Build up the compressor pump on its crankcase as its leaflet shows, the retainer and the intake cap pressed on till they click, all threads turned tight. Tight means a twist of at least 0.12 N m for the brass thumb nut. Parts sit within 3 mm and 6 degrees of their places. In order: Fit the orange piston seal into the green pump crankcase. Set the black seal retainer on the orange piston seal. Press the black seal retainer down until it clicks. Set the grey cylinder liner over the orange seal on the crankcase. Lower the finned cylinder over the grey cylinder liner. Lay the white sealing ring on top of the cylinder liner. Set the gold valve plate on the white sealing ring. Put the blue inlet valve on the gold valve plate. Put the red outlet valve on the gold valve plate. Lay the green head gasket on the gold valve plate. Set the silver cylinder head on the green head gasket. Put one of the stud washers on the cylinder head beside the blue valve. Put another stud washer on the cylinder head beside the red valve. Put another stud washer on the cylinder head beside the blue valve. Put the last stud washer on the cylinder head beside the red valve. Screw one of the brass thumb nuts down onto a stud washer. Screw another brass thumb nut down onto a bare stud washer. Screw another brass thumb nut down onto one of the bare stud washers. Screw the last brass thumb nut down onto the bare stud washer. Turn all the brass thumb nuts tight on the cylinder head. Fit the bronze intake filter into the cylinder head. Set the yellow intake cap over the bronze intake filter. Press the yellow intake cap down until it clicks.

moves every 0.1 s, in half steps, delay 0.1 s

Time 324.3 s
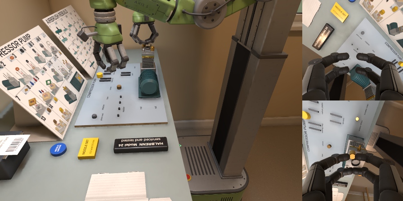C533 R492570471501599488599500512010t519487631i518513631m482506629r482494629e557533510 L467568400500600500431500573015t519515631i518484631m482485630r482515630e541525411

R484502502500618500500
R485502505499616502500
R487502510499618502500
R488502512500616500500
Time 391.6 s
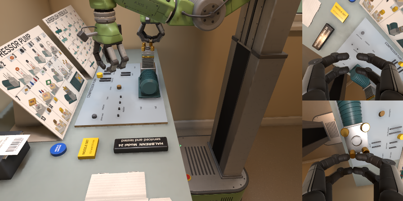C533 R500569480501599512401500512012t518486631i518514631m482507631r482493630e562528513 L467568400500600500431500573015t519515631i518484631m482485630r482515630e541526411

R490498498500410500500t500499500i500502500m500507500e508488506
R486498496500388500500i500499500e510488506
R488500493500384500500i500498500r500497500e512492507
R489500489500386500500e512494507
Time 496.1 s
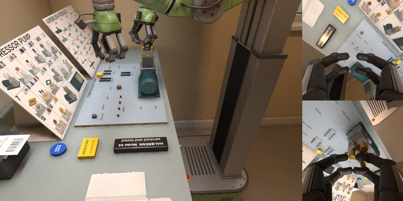C533 R489570471483596478579500439015t518483630i518514631m482507631r482493631e569525516 L467560400500600500431500573015t519515631i518484631m482485630r482515630e540521411

R498500506500552500500t500516491i500478486m500481485r500519484
R498498506500554500500t500520487i500472479m500475477r500526476
R497498507500554500500t500518488i500473480m500476480r500525479
R497498507500554500500t501519487i500472479m500475480e499498502
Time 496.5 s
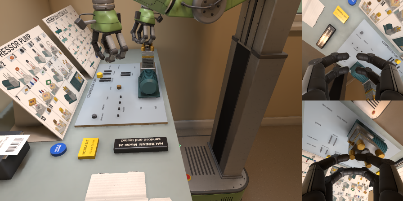C533 R488570473477596485552500415010t517486630i518513630m482505628r482495629e569527517 L468560400500600500431500573015t519515631i518484631m482485630r482515630e540521411

R497500507500554500500r500525480
R499500508500554500500
R501500509500556500500
R500502511500556500500
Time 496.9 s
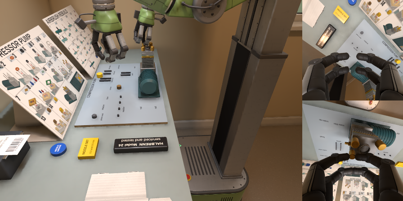C533 R487570475473596495516500401010t520487630i518513630m482505629r482495629e568527516 L468560400500600500431500573015t519515631i518484631m482485630r482515630e540521411

R498502510500556500500
R500502511500554500500
R500502511500554500500
R502502512500556500500
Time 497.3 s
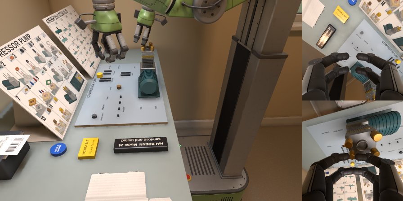C533 R487570476473596506477500403010t520487630i518513630m482505629r482495629e566528515 L468560400500600500431500573015t519515631i518484631m482485630r482515630e540521411

R502502512500556500500
R502502510500552500500
R501502509500534500500i501472480
R501502507
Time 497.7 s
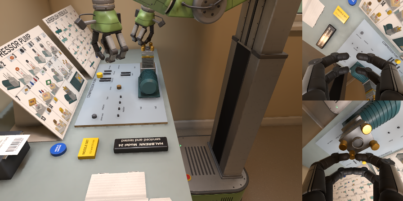C533 R488570478477596515444500417010t520487630i518513630m482505629r482495629e562528513 L468560400500600500431500573015t519515631i518484631m482485630r482515630e540521411

hold
hold
hold
R503502508500526500500
R504502510500546500500
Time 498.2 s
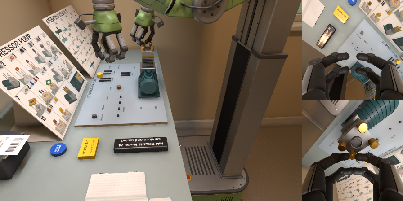C533 R488570478478596516440500420010t520487630i518513630m482505629r482495629e562528512 L468560400500600500431500573015t519515631i518484631m482485630r482515630e540521411

R504502510500538500500t498519485i501472480
Ri501472481
Ri501472481
Ri501472481
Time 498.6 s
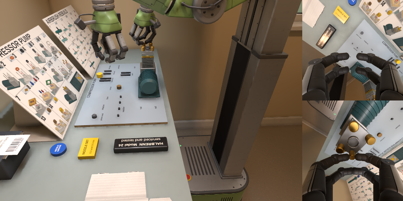C533 R489570478482596520424499435011t516486630i518513630m482505629r482495629e560528511 L468560400500600500431500573015t519515631i518484631m482485630r482515630e540521411

Rt502520486i501472481
hold
hold
hold
